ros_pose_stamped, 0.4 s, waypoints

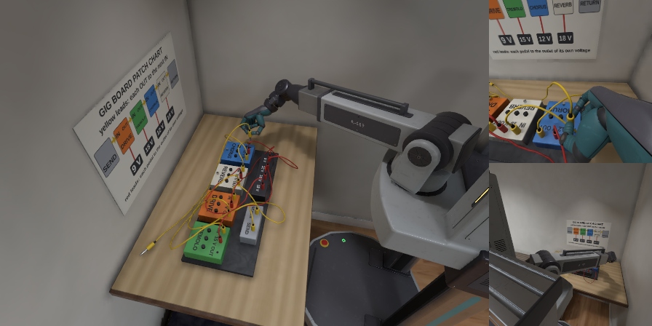R 620 -150 136, -5 62 -78, 99 -6 -11, 0, tips 19 37 103, 19 61 105, 7 32 70, -8 29 64, -17 31 56. Base. Camera 322 685 902, 25 -64 -72, -94 -35 -1
pose: {position: {x: 0.6199, y: -0.1503, z: 0.1364}, orientation: {x: -0.700, y: -0.633, z: -0.202, w: 0.262}}
gripper: {position: 0.0000}
thumb: {thumb_x: 0.0192, thumb_y: 0.0369, thumb_z: 0.1033}
index: {index_x: 0.0187, index_y: 0.0613, index_z: 0.1050}
middle: {middle_x: 0.0069, middle_y: 0.0323, middle_z: 0.0699}
ring: {ring_x: -0.0081, ring_y: 0.0287, ring_z: 0.0638}
little: {little_x: -0.0172, little_y: 0.0307, little_z: 0.0561}
base: {forward: 0.0000, left: 0.0000, turn_left: 0.000}

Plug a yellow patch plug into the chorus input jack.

pose: {position: {x: 0.6201, y: -0.1498, z: 0.1366}, orientation: {x: -0.700, y: -0.633, z: -0.201, w: 0.262}}
gripper: {position: 0.0001}
thumb: {thumb_x: 0.0199, thumb_y: 0.0435, thumb_z: 0.0995}
index: {index_x: 0.0195, index_y: 0.0559, index_z: 0.1025}
middle: {middle_x: 0.0069, middle_y: 0.0323, middle_z: 0.0698}
ring: {ring_x: -0.0086, ring_y: 0.0286, ring_z: 0.0633}
little: {little_x: -0.0164, little_y: 0.0311, little_z: 0.0573}
base: {forward: 0.0001, left: 0.0001, turn_left: 0.000}
